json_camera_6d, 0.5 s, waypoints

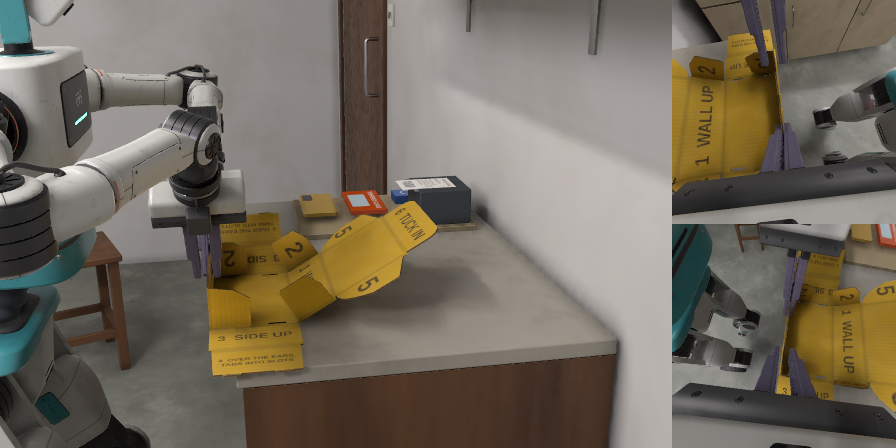R -197 66 1136, -5 68 74, 99 -7 12, 18. L -212 75 1264, 9 98 -20, -99 6 -13, 3. Base. Camera 1337, -2 -95 -31
{"right": {"position": [-0.197, 0.066, 1.136], "rotation": [-0.131, -0.734, 0.666, 0.990, -0.065, 0.123], "gripper": 0.018}, "left": {"position": [-0.212, 0.075, 1.264], "rotation": [0.112, -0.213, -0.971, -0.990, 0.060, -0.128], "gripper": 0.003}, "base": [0.000, 0.000, 0.000]}

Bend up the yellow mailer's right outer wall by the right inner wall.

{"right": {"position": [-0.196, 0.063, 1.121], "rotation": [-0.130, -0.740, 0.660, 0.990, -0.062, 0.125], "gripper": 0.018}, "left": {"position": [-0.212, 0.075, 1.264], "rotation": [0.117, -0.213, -0.970, -0.990, 0.056, -0.131], "gripper": 0.000}, "base": [0.000, 0.000, 0.000]}
